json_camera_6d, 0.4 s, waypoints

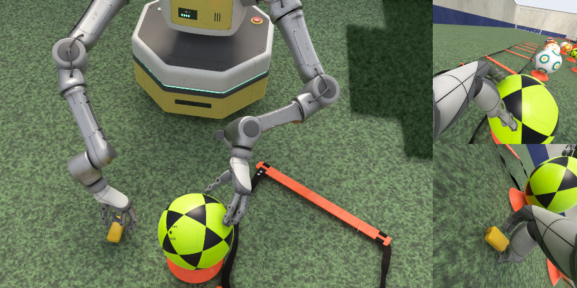R -317 256 1563, -13 86 49, 98 19 -8, 57, tips 13 14 134, 26 87 135, 7 87 135, -11 44 71. L 1 174 1381, -63 73 26, -50 -64 59, 104, tips 9 10 133, 25 -112 135, 7 -114 135, -11 -108 131. Camera 1405, 5 -65 -76
{"right": {"position": [-0.317, 0.256, 1.563], "rotation": [0.162, -0.467, 0.869, 0.978, 0.195, -0.077], "gripper": 0.057, "thumb": [0.013, 0.014, 0.134], "index": [0.026, 0.087, 0.135], "middle": [0.007, 0.087, 0.135], "ring": [-0.011, 0.044, 0.071]}, "left": {"position": [0.001, 0.174, 1.381], "rotation": [-0.598, -0.237, -0.766, -0.500, -0.636, 0.588], "gripper": 0.104, "thumb": [0.009, 0.010, 0.133], "index": [0.025, -0.112, 0.135], "middle": [0.007, -0.114, 0.135], "ring": [-0.011, -0.108, 0.131]}}

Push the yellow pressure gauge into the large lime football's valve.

{"right": {"position": [-0.318, 0.261, 1.571], "rotation": [0.163, -0.496, 0.853, 0.981, 0.171, -0.088], "gripper": 0.057, "thumb": [0.012, 0.014, 0.134], "index": [0.026, 0.087, 0.135], "middle": [0.007, 0.087, 0.135], "ring": [-0.011, 0.044, 0.071]}, "left": {"position": [0.001, 0.175, 1.381], "rotation": [-0.598, -0.238, -0.766, -0.499, -0.637, 0.588], "gripper": 0.104, "thumb": [0.009, 0.010, 0.133], "index": [0.025, -0.112, 0.135], "middle": [0.007, -0.115, 0.135], "ring": [-0.011, -0.108, 0.131]}}
